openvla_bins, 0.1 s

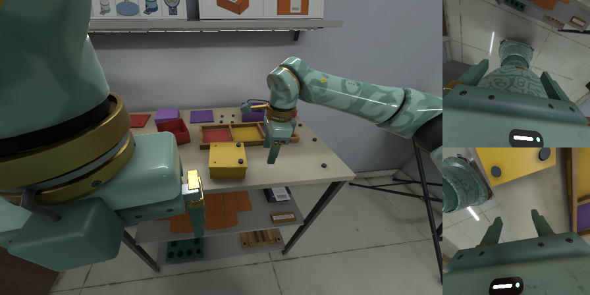R 146 13 480, 0 76 65, 6 -64 76, 62. L -86 99 174, 0 76 65, 98 -14 17, 110. Base. Head -13 40. Camera 416, 0 -76 -65

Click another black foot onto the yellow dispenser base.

145 127 130 128 131 131 143 128 128 128 128 128 128 255 128 128 128 128 128
